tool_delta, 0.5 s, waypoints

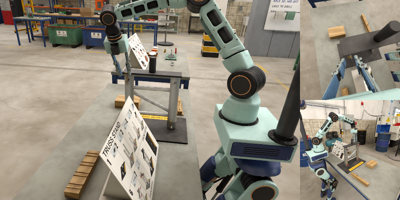R -114 324 1013, 17 92 34, 98 -14 -11, 33. Base. Camera 671, 2 42 91, 100 -4 0

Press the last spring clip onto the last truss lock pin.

R581537475501506475507 B500500500
